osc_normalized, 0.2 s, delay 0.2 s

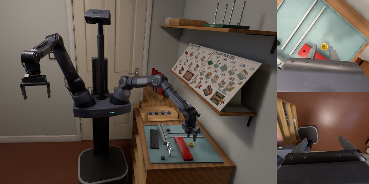R 364 -399 349, 0 0 -100, 0 -100 0, 110. L 583 537 75, -12 32 -94, 94 34 0, 42. Base. Camera 1388 -141 772, -88 30 -37, 30 95 7

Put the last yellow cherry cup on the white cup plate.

[0.000, 0.000, 0.000, 0.000, 0.000, 0.000, -1.00, 0.003, 0.000, -0.003, 0.000, 0.000, 0.000, 0.24, 0.000, 0.000, 0.000]
